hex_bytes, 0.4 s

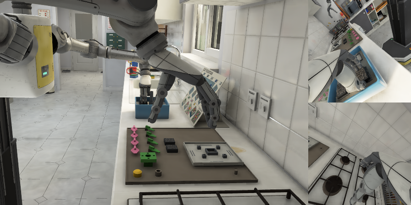R 64 177 553, 0 100 0, 100 0 -9, 104, tips 9 -10 133, 25 112 135, 6 113 135, -11 113 131. L -52 403 1590, 2 100 0, -10 0 100, 40, tips 14 -22 134, 26 -78 135, 7 -79 135, -12 -47 60. Base. Camera 479, 1 25 97, 100 -3 0

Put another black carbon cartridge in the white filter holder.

8008008008008008000008008008008008008008008008008008008008047FD7EF8008008009387FB84F8028047C08068057BE809800800800800800800
